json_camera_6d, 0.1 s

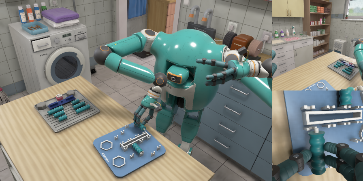R 24 160 1172, -38 90 22, -73 -14 -67, 19, tips 0 -18 145, 12 18 146, -12 18 146. L 242 -72 832, -100 2 3, 1 -54 84, 126, tips 0 75 145, 12 -74 147, -12 -74 147. Base. Camera 855, 3 -83 -56
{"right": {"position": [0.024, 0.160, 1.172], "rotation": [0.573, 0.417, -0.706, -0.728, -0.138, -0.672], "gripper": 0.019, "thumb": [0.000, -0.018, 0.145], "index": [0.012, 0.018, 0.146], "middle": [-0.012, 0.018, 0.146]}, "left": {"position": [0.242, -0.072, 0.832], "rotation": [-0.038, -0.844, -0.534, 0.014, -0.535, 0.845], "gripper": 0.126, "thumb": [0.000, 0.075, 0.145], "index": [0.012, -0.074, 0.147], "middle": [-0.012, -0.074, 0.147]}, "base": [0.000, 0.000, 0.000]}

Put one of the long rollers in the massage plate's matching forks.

{"right": {"position": [0.026, 0.166, 1.175], "rotation": [0.573, 0.439, -0.692, -0.723, -0.129, -0.679], "gripper": 0.004, "thumb": [0.000, -0.013, 0.144], "index": [0.012, 0.014, 0.145], "middle": [-0.012, 0.014, 0.145]}, "left": {"position": [0.242, -0.072, 0.832], "rotation": [-0.038, -0.844, -0.534, 0.015, -0.535, 0.845], "gripper": 0.126, "thumb": [0.000, 0.075, 0.145], "index": [0.012, -0.074, 0.147], "middle": [-0.012, -0.074, 0.147]}, "base": [0.000, 0.000, 0.000]}
